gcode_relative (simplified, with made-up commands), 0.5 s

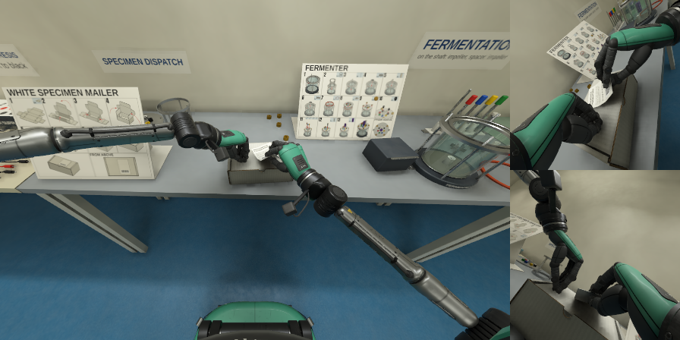R 536 -47 932, 69 49 -53, 48 23 85, 0, tips 15 40 124, 21 51 125, 4 53 124, -13 45 121, -28 49 110. L 549 44 904, 13 -14 -98, -68 71 -19, 0, tips 15 -47 122, 22 -54 126, 4 -49 124, -13 -51 122, -27 -53 109. Base. Head 0 40. Camera 138 0 1295, 68 0 -73, 0 -100 0

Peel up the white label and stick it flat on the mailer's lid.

T1 G91 G1 X6.0 Y-0.4 Z10.4 A2.7 B-0.3 C-0.1 S0.0
